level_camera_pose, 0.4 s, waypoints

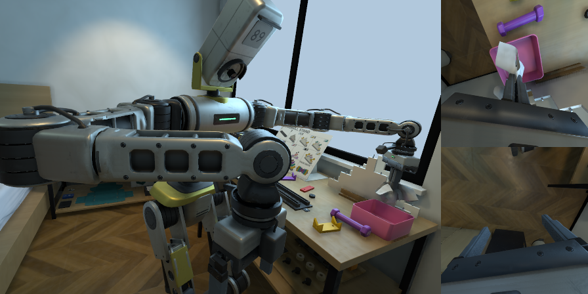R 59 287 272, 0 100 0, 70 0 72, 110. L 652 291 738, 0 100 0, 10 0 99, 3. Base. Camera 471, 2 25 97, 100 -8 0
R515572318500600500570500572110 L663573434500600500510500599003 B500500500

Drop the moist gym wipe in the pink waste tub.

L663579438500600500509500600005
